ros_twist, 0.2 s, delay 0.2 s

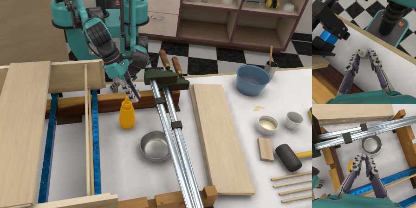R 714 86 221, 23 43 -88, 88 -48 -1, 11. L 437 31 46, -39 -38 -84, -70 71 0, 26. Camera 1443 -20 892, -70 18 -69, 19 98 6

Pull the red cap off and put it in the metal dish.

right_twist: {linear: {x: 0.114, y: 0.084, z: -0.214}, angular: {x: -0.01, y: 0.00, z: -0.02}}
right_gripper: {position: 0.000}
left_twist: {linear: {x: 0.000, y: 0.000, z: 0.000}, angular: {x: 0.00, y: 0.00, z: 0.00}}
left_gripper: {position: 0.018}
